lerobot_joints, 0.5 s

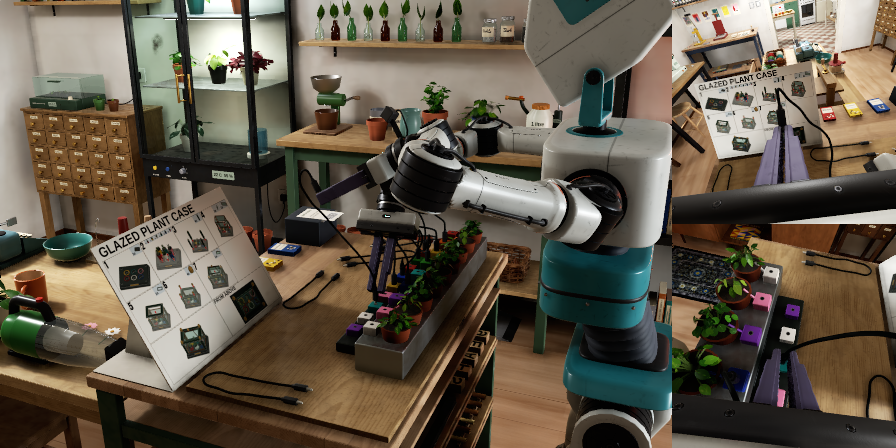R joints 88 18 -97 86 110 -50 -35, 469 107 89, -5 61 -79, 100 8 0, 12. L joints 118 48 -101 130 -130 82 86, 546 183 304, 87 6 -50, 3 -100 -6, 4. Torso joints 399. Base. Camera -57 1386 721, 41 -85 -33, -90 -43 -3
{"right_j1.pos": 88.5, "right_j2.pos": 18.1, "right_j3.pos": -96.9, "right_j4.pos": 85.9, "right_j5.pos": 109.8, "right_j6.pos": -49.9, "right_j7.pos": -35.3, "right_grip.pos": 9, "left_j1.pos": 118.0, "left_j2.pos": 48.2, "left_j3.pos": -100.7, "left_j4.pos": 129.7, "left_j5.pos": -129.6, "left_j6.pos": 82.1, "left_j7.pos": 85.5, "left_grip.pos": 3, "t1.pos": 398.9, "forward.pos": 0.0, "left.pos": 0.0, "turn_left.pos": 0.0}

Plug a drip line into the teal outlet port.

{"right_j1.pos": 87.0, "right_j2.pos": 17.9, "right_j3.pos": -97.0, "right_j4.pos": 85.3, "right_j5.pos": 108.8, "right_j6.pos": -49.2, "right_j7.pos": -35.8, "right_grip.pos": 0, "left_j1.pos": 117.4, "left_j2.pos": 48.3, "left_j3.pos": -101.1, "left_j4.pos": 129.9, "left_j5.pos": -130.5, "left_j6.pos": 81.9, "left_j7.pos": 86.0, "left_grip.pos": 0, "t1.pos": 403.5, "forward.pos": -0.1, "left.pos": 0.0, "turn_left.pos": 0.0}
